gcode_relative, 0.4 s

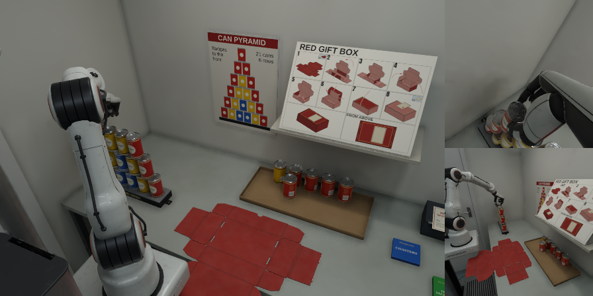R 512 471 311, -8 23 -97, 93 37 2, 28, tips 22 33 176, 22 101 178, 9 64 89, -14 61 80, -31 59 72. Base. Camera -332 -517 1011, 72 38 -58, 42 -90 -6

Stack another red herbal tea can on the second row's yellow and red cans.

G91 G1 X-0.5 Y0.2 Z-11.9 A0.0 B0.0 C0.0 S13.0
M100 (thumb) -1.4 -14.0 4.0
M100 (index) -2.0 13.0 4.2
